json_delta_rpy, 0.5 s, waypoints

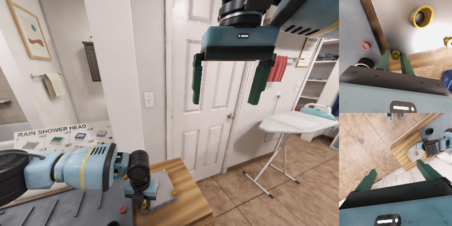R 419 -106 487, 0 0 -100, 0 100 0, 110. L 458 113 45, 0 0 -100, -6 -100 0, 29. Base. Camera 180 3 545, 93 3 -36, 3 -100 0

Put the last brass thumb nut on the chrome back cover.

{"right": {"position": {"x": 0.0, "y": 0.2, "z": 0.6}, "rotation": {"roll": -0.1, "pitch": 0.1, "yaw": 0.0}}, "left": {"position": {"x": 0.1, "y": 0.1, "z": 31.1}, "rotation": {"roll": 0.0, "pitch": 0.0, "yaw": 0.2}}, "base": {"forward": -0.5, "left": -0.5, "turn_left": 0.0}}
